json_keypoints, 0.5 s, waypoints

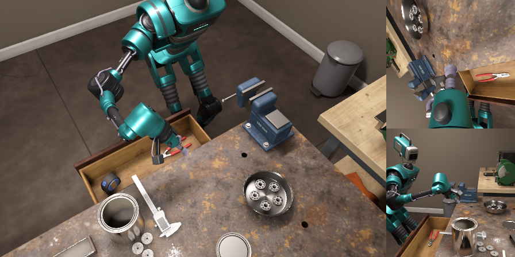R 552 -347 111, 42 45 -79, -25 -78 -58, 40. Camera 961 -589 896, -49 32 -81, 55 84 0
{"arm": {"points": [500.8, -401.2, 204.9, 559.1, -323.8, 128.0, 544.1, -370.4, 93.2]}}

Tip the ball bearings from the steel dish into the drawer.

{"arm": {"points": [607.4, -253.9, 190.1, 660.4, -205.7, 89.2, 655.6, -264.2, 76.7]}}
